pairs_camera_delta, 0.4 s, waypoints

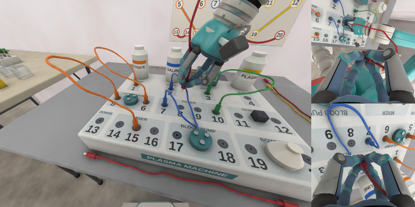R 78 -56 267, -36 65 67, -49 -74 46, 6, tips 0 -10 120, 10 0 121, 0 9 121, -9 0 121. L -24 -252 49, 61 53 59, 43 -85 31, 4, tips 0 14 121, 6 0 122, 0 -4 122, -14 0 121. Base. Head 0 41. Camera 1053, 0 -75 -66

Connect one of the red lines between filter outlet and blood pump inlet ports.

R: position x=-1 y=+29 z=+19 rotation rx=-2.2 ry=+4.8 rz=-5.8 grip=-6 thumb thumb_x=+0 thumb_y=+31 thumb_z=-29 index index_x=-40 index_y=+0 index_z=-49 middle middle_x=+0 middle_y=-40 middle_z=-48 ring ring_x=+40 ring_y=+0 ring_z=-49 | L: position x=-18 y=+38 z=+16 rotation rx=+0.0 ry=+0.0 rz=+0.1 grip=-4 thumb thumb_x=+1 thumb_y=-12 thumb_z=-7 index index_x=-19 index_y=+0 index_z=-13 middle middle_x=+0 middle_y=+19 middle_z=-13 ring ring_x=+14 ring_y=+5 ring_z=-8 | base forward=+0 left=+0 turn_left=+0.0
